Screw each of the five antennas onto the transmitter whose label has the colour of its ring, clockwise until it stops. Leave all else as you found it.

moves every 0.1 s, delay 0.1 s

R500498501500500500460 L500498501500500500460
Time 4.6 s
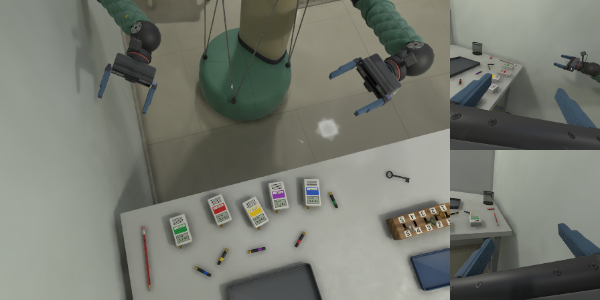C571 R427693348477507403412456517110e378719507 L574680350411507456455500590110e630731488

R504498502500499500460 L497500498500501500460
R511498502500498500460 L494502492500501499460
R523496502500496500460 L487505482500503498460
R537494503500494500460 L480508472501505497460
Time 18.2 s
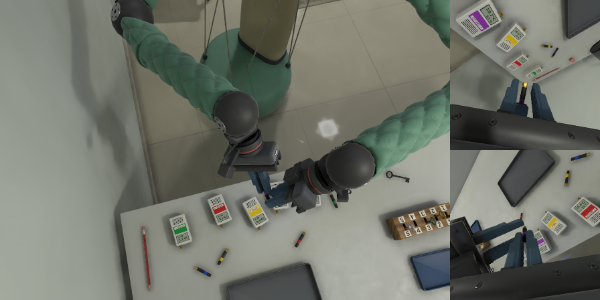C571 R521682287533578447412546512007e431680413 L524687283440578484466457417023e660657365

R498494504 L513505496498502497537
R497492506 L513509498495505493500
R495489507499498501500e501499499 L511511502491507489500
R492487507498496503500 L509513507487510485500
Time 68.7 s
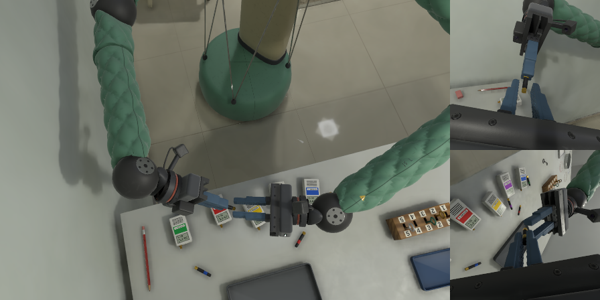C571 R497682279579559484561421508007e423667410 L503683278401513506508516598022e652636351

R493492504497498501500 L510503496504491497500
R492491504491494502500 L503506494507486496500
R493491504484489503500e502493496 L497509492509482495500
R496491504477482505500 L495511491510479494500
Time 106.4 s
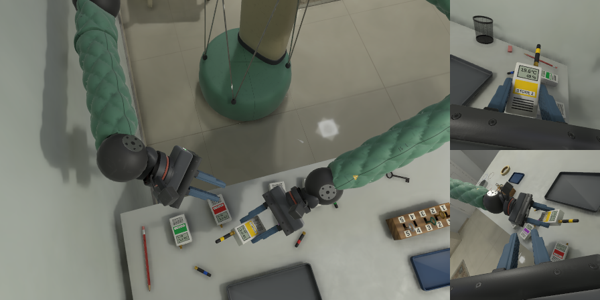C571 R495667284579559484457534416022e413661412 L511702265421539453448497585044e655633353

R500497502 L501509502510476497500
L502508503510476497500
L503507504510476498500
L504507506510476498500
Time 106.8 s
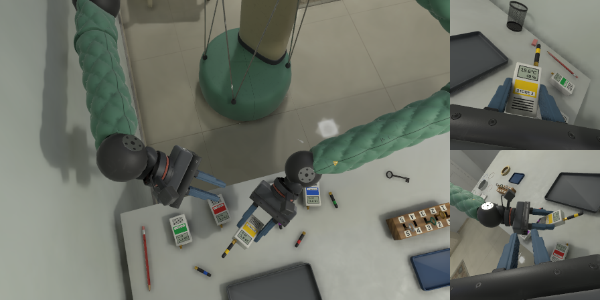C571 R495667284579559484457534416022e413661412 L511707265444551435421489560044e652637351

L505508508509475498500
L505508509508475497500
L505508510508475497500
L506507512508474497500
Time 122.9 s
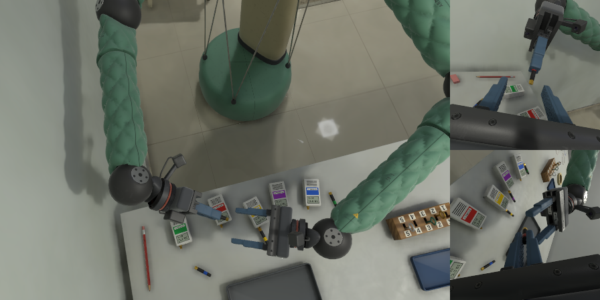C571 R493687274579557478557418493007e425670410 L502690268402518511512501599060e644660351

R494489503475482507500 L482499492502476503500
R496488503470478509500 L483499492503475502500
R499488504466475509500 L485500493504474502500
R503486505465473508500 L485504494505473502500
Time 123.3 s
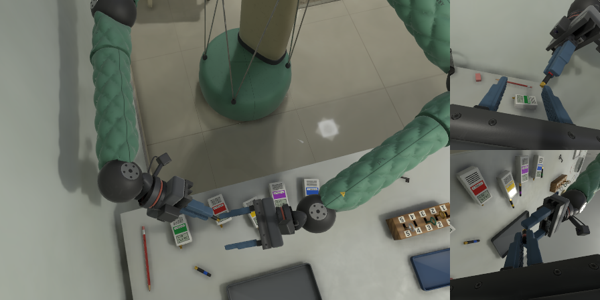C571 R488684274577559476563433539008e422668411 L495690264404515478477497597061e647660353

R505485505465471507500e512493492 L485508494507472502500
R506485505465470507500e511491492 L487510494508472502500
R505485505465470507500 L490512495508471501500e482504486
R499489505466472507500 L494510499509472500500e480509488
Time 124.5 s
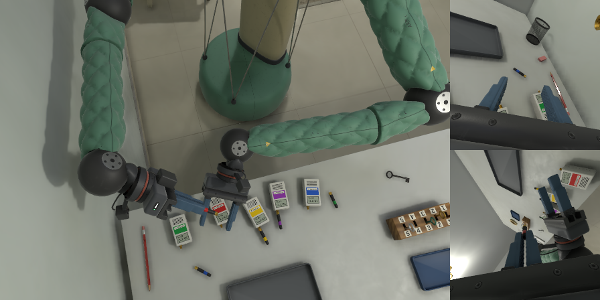C571 R484672276580557478466571562006e420666411 L491708270478547414404475511060e627676346

R497490502470479509500 L503512527517476491500
R498492502478484507500 L503510527516478490500
R499494502485489504500 L503508526515481490500
R499496502491494502500 L502505521512485492500
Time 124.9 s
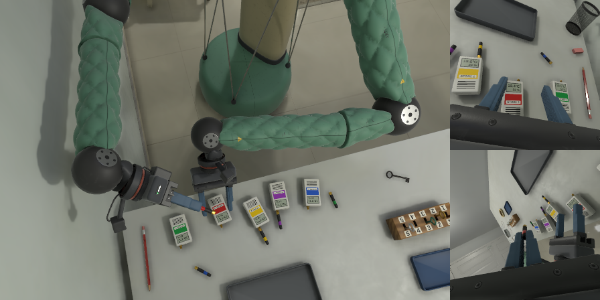C571 R483669276579557478446582518006e419665411 L492714281513567427404490474060e611687343

L501502515508490495500
R500497502 L500500509504494497500
hold
hold
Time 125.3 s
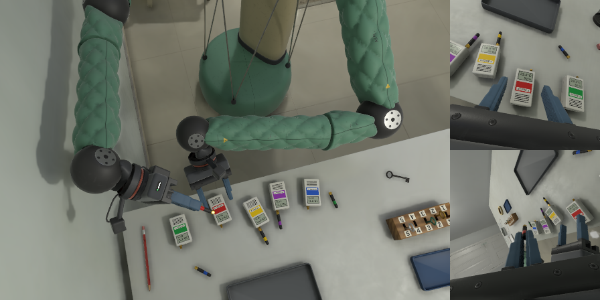C571 R483668276579557478444582512006e419665411 L493715286526573436408500461060e602691342

hold
L500501500
L501504498
L502508497
L502511496
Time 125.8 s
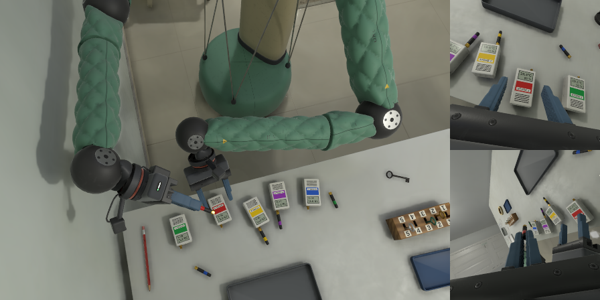C571 R483668276579557478444582512006e419665411 L493716285527573437408500461060e601692343

L502515496
L502516496
L502515497
L501513498
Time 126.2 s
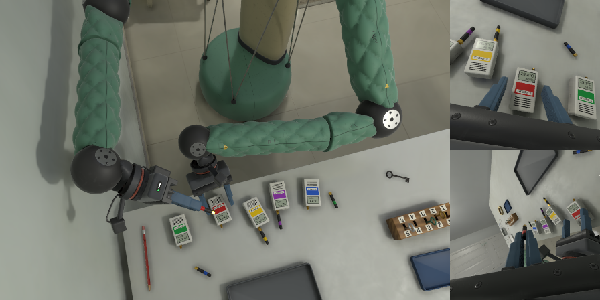C571 R483668276579557478444582512006e419665411 L494724283527573437408500461060e602693344

L501510500
L500507501500500500500
L500503501
L500501501
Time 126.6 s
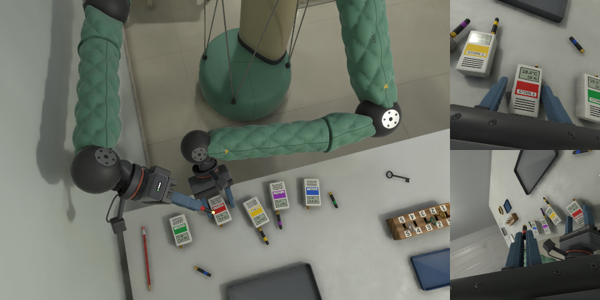C571 R483668276579557478444582512006e419665411 L495729282527573437408500461060e603694345

hold
L500499501
L500498501500500500460
L500498501500500500460
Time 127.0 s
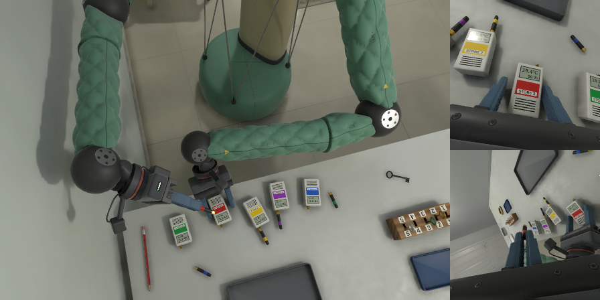C571 R483668276579557478444582512006e419665411 L495729282527573437408500461060e603695345

L500498501500500500460
L500498501500500500490
L500498501500500500490
L500498501500500500490
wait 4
L500492501
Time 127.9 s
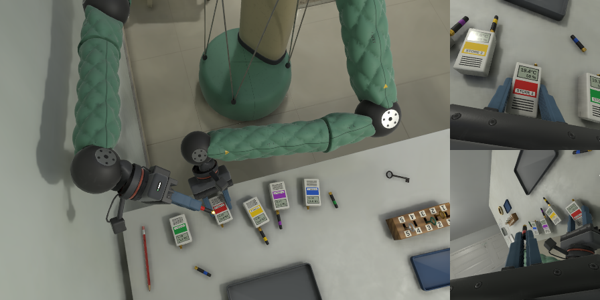C571 R483668276579557478444582512006e419665411 L495729282527573437408500461044e603695345

L500484501
L499476498498503501500
L499472495497506502500
L499473489494511504500
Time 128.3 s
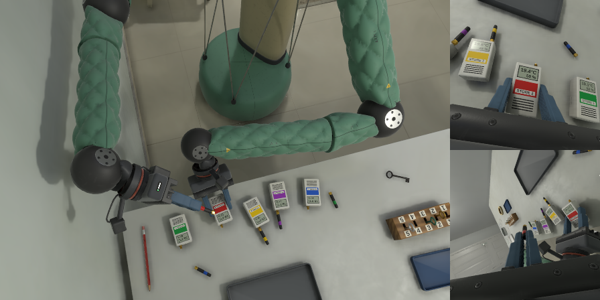C571 R483668276579557478444582512006e419665411 L494723281524572435407498464044e603692344

L499476483491516506500
L499482479489521507500
L499487478488524506500
R500498502 L499489479487525505500
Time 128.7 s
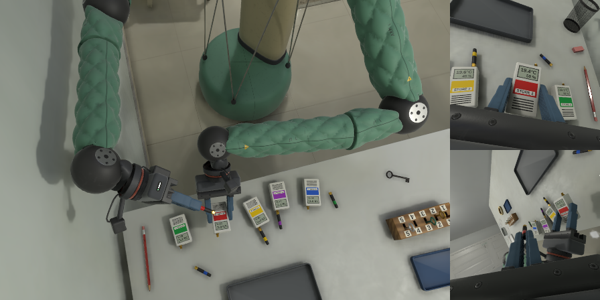C571 R483668276579557478444582512006e419665411 L494714273500564423401487489044e614684343

L499490481488525505500
L500490483488526504500
L501490486488526502500
L502490489488525501500
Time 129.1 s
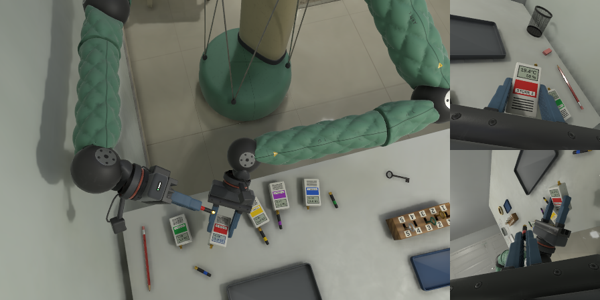C571 R483668276579557478444582512006e419665411 L493711264467548419406484528044e630672346

R499498502 L502490490488525501500
L503490493489525501500
L505490495489525500500
L506490498489526500500
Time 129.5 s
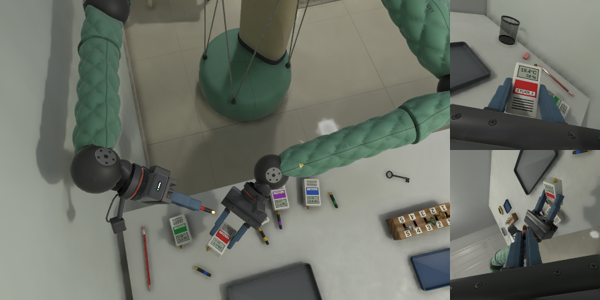C571 R483668276579557478444582512006e419665411 L494707260439535429422491562044e640661348

L507490500489526500500
R501501501 L509490502490525500500
R503506501 L511491504490525500500
R505512501 L512492506491525500500
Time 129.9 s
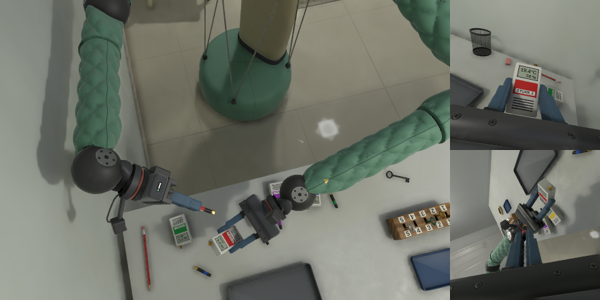C571 R483669276579557478444582512006e419665411 L497703260416526452451503587044e647654351

R506518501 L514493507491525500500e498501499
R508523500 L516492508491525501500e496501497
R509523500 L517493510492523501500
R510521500e516501494 L517494510493522501500
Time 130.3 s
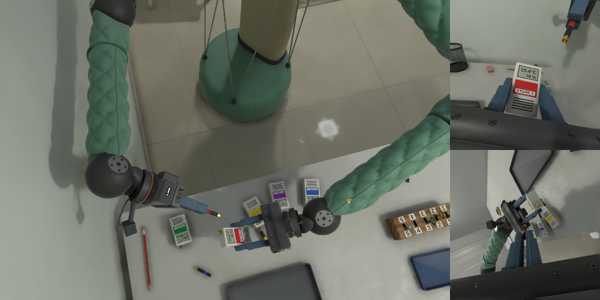C571 R486679275579557478444582512006e422669411 L503701262404521483486515598044e648651351

R510516500 L516495509495519501500
R509510500 L512496507496514501500
R508505500 L508497505498508501500
R506502500 L504497503499504501500
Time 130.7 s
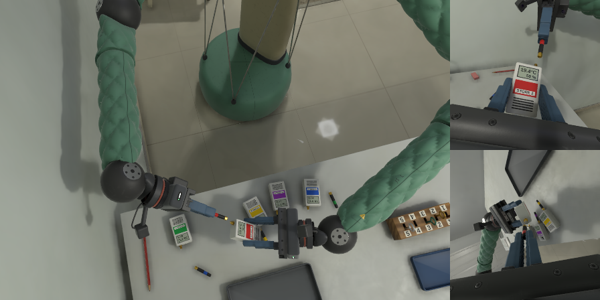C571 R491686275579557478444582512006e425671411 L509700265402519505509522597044e648650351

R503500500
R501499501
hold
hold
R500498502
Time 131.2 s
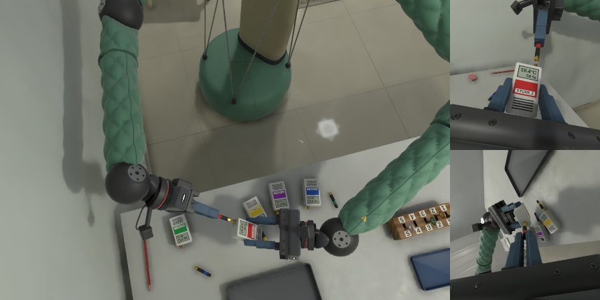C571 R492687274579557478444582512006e426672411 L510700266402519507511522597044e647651351

R501499501
R503501501
R504501501
R504501501
R503500501
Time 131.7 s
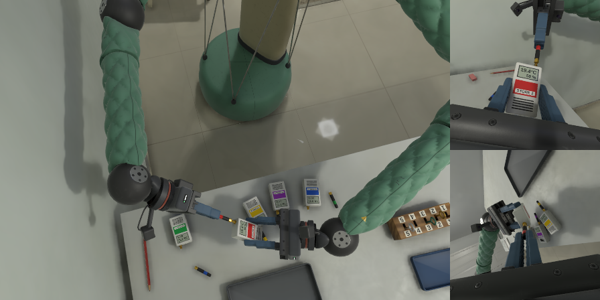C571 R493688274579557478444582512006e427672411 L510700266402519507511522597044e647651351

R503499501
R502499502
hold
hold
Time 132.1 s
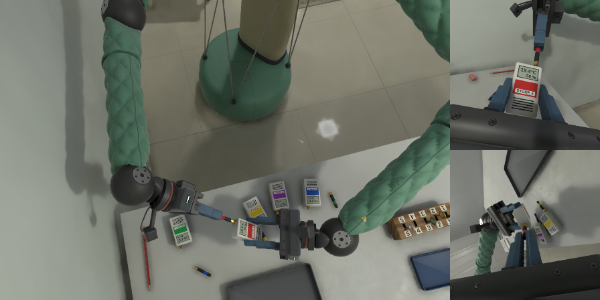C571 R494688274579557478444582512006e428672411 L510700266402519507511522597044e647651351

hold
R500498502517512495500
R500498502535525490500
R501498502542530488500e509492493
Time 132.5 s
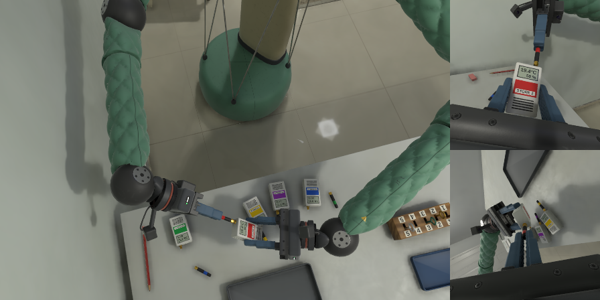C571 R494688274579557478448582524006e428672411 L510700266402519507511522597044e647651351

R501498502541529489500
R500498502542530489500
R500498502542530488500
R500499502542530488500e509492493
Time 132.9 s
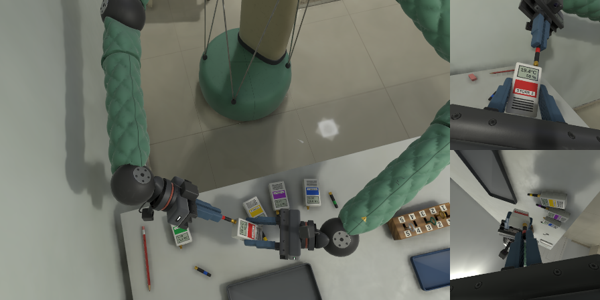C571 R494688274579557478486553584006e428672411 L510700266402519507511523597044e647651351

R500499502541529488500
R500498502542530489500
R500498502542530489500
R500498502542530488500e509492493
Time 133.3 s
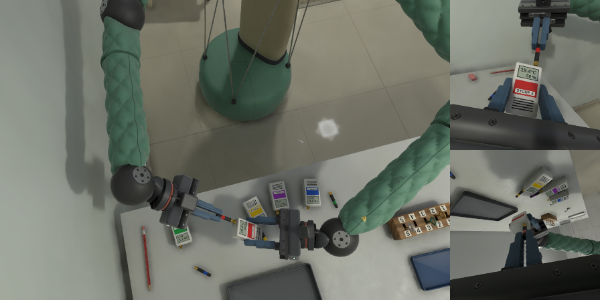C571 R494688274579557478532492594006e427672411 L510700266402519507512523597044e647651350

R500499502541529488500
R500498502542530488500
R500498502542530488500
R500498502541529489500e509491493
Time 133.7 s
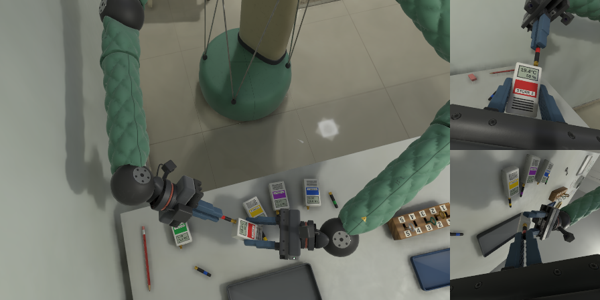C571 R494688274579556478559435548006e427671411 L510700266402519507512523597044e647651351

R500498502542529489500
R500498502542530488500
R501499502542530488500
R500499502541530489500e508492493
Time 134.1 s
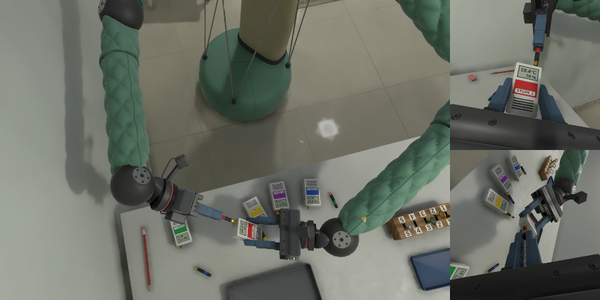C571 R494688273579557478551418473006e427671410 L510700266402519507512523597044e647651351

R500498502542530489500
R500498502542530488500
R501498502541529488500e509492494
R501498502541530488500
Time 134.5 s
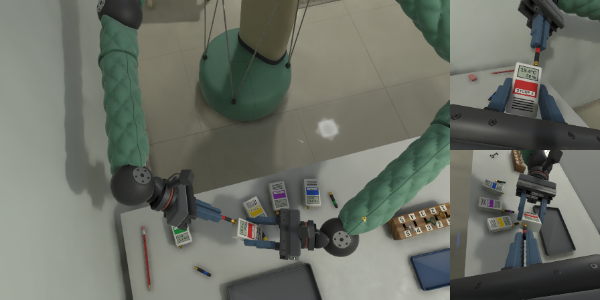C571 R494688273579557478512450414006e426670410 L510700266402519507511523597044e647651351

R500498502541529489500
R500498502542530488500
R501498502541530488500
R500499502541530488500e508492494
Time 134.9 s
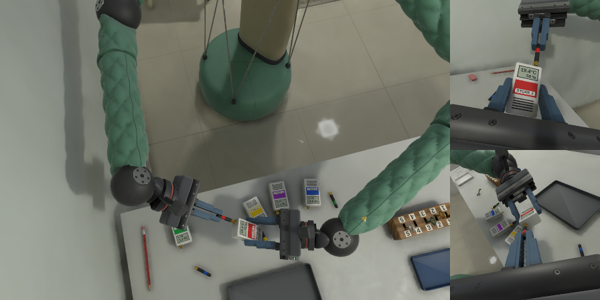C571 R494688273579557478461520410006e425670410 L510700266402519507511522597044e647651351

R500498502538527489500
R500498502524517494500
R501498502509507498500
hold
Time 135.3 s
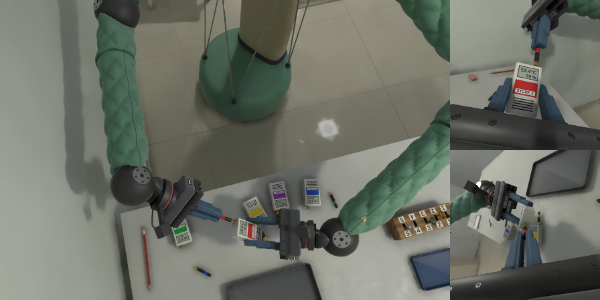C571 R494688274579557478442559444006e424669410 L510700266402519507511523597044e647651351

hold
R500498502500499500510
hold
hold
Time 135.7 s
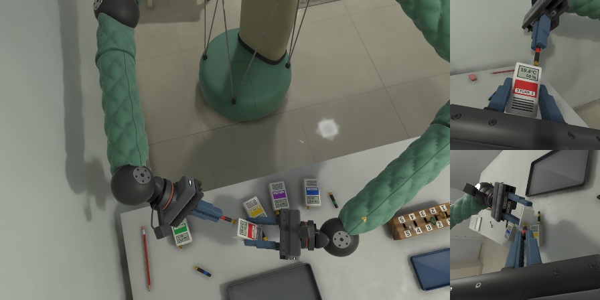C571 R494688274580557478442560445006e425668410 L510700266402519507511523597044e647651351

hold
R500498502497498501500
R500498501482488505500
R500498501466476510500
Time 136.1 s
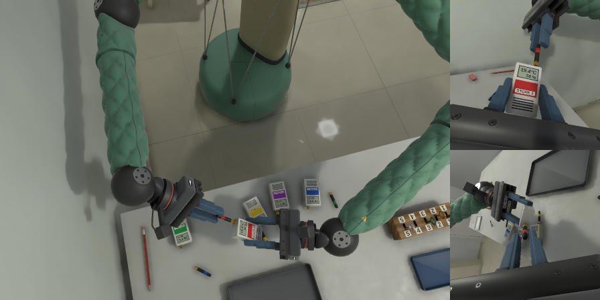C571 R494689274580557478443559443016e425668410 L510700266402519507511522597044e647651351

R501498502459471512500
R501498502457470512500e511496494
R500499502457469512500
R500499502457469512500
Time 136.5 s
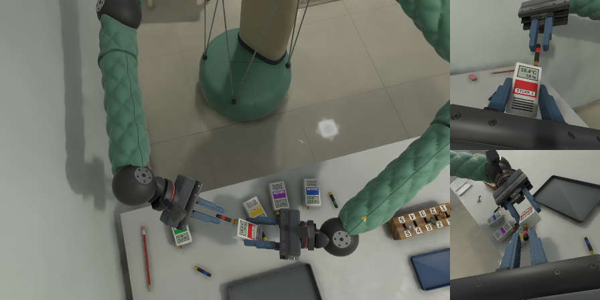C571 R495689273579557478475498403016e425669410 L510700266402519507511522597044e647651351

R501499502458470512500
R501498501457470512500
R501498501457469512500e512494493
R501498502458469512500
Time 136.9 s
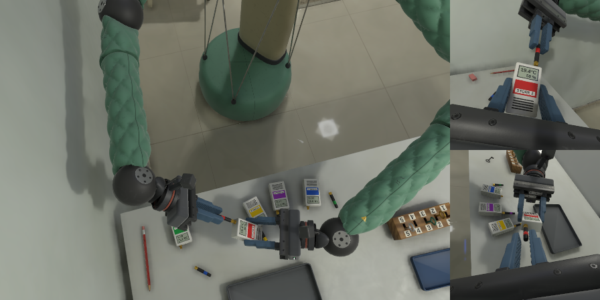C571 R495689273579557478517444419016e427671410 L510700266402519507511522597044e647651351

R500498502458470512500
R500498502458470512500
R501499501456469512500e512493493
R501498501457469512500
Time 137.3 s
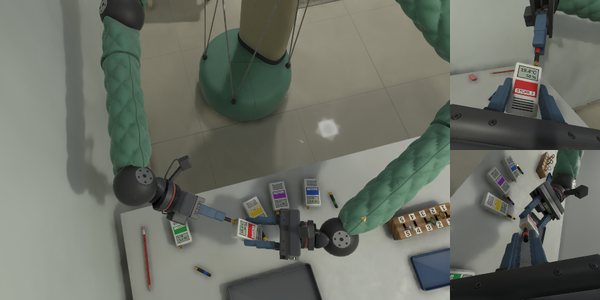C571 R495689273579557478554418482016e427671410 L510700266402519507511522597044e648651351

R500498502457469512500
R501498502458470512500
R501498501457470512500
R501498501457470512500
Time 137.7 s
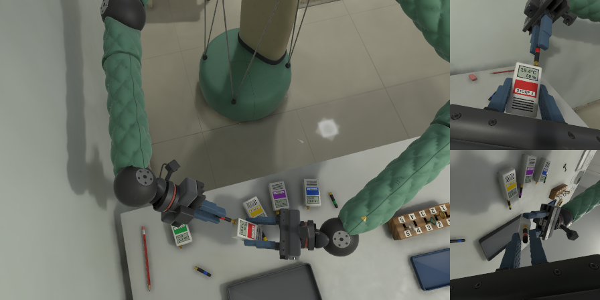C571 R495689273579557478557442558016e428671410 L510700266402519507511522597044e647651351

R500499502458470512500e510493494
R501499502458470512500
R500498502457470512500
R501498502457469512500
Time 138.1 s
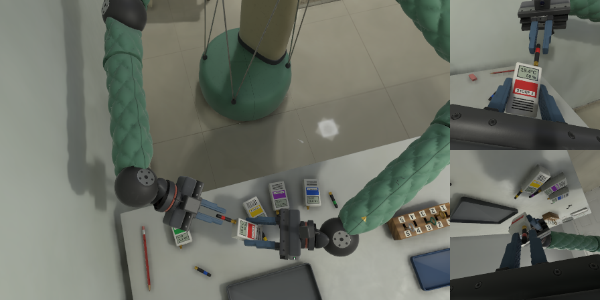C571 R496690273579557478520510598016e429672410 L510700266402519507511522597044e647651351

R500498501457470512500
R501498501457470512500e509493494
R500499502458470512500
R500498502457469513500
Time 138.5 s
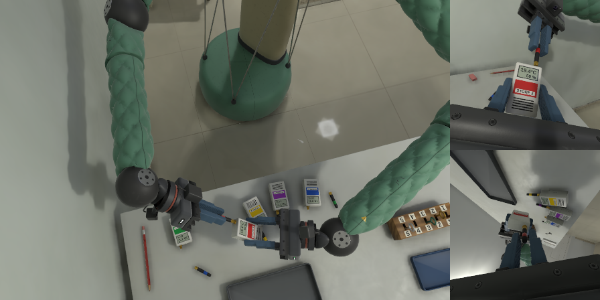C571 R496690273579557478478561576016e429672410 L510700266402519507511522597044e647651351

R501498502457470512500
R501498502459471511500
R500499502475482507500
R500498502491494503500
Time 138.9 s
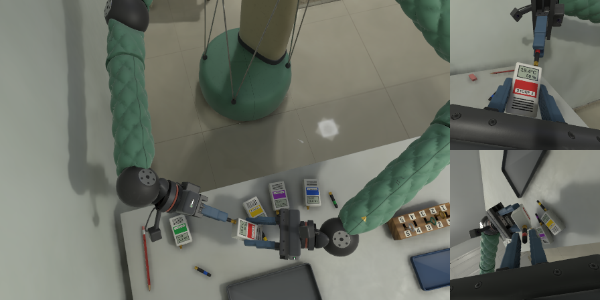C571 R496690273579557478444582510016e430673410 L510700266402519507511522597044e647651351

hold
R500498502500500500484
hold
hold
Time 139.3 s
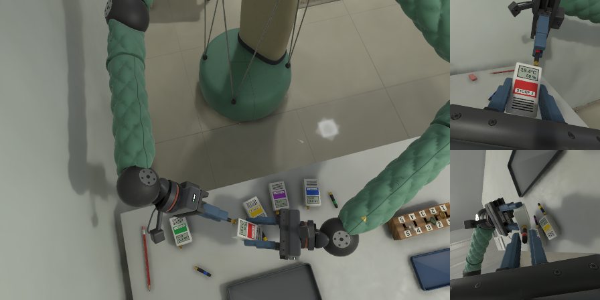C571 R496690273579557478441581500016e430673410 L510700266402519507511522597044e647651351

hold
R499498501503502499500
R499498501518513495500e508489493
R500498502534525490500
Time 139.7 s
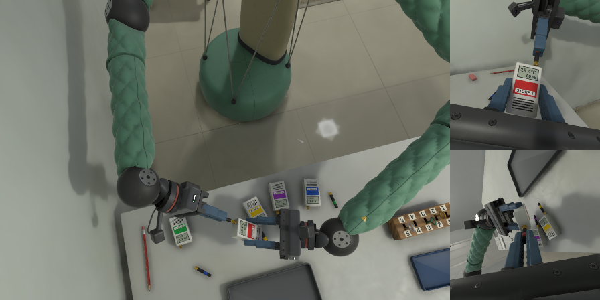C571 R497690273579557478442581502007e430673410 L510700265402519507511522597044e647651351

R500497502541530489500
R500498502542531488500
R499498502542531488500
R499498502542530488500e508491493
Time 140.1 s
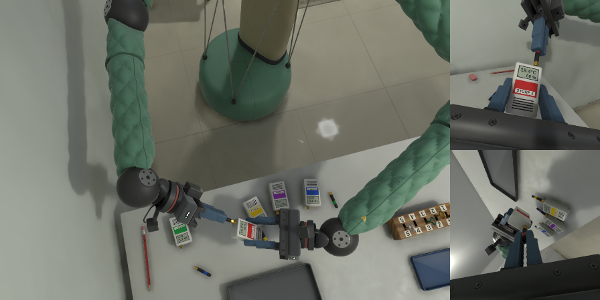C571 R497690273579557478475564573007e430673410 L510700266402519507511522597044e647651351

R499498501542530488500
R499498502543531488500
R499498502543531489500
R500498502543530489500e510490493
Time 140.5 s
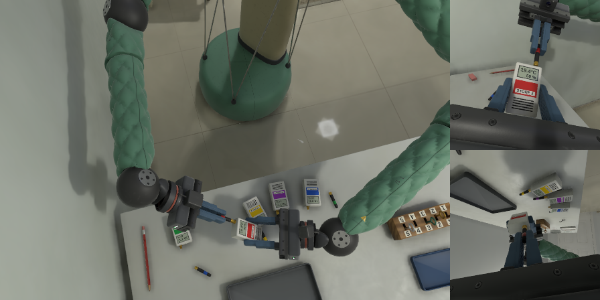C571 R497690273580556478517515597007e429672410 L510700266402519507511523597044e647651350

R500499502543530488500
R499499502542530488500
R499498503543530488500e508491494
R500498503544531488500
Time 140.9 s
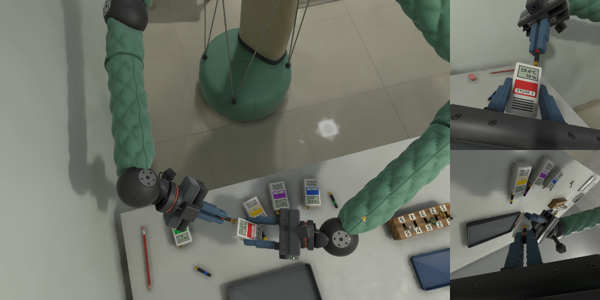C571 R496690273580556477556445561007e429672410 L510700266402519507512523597044e647651350

R500498503542529489500
R500498503544530488500
R500498503544530488500
R500498503543530488500e508491493
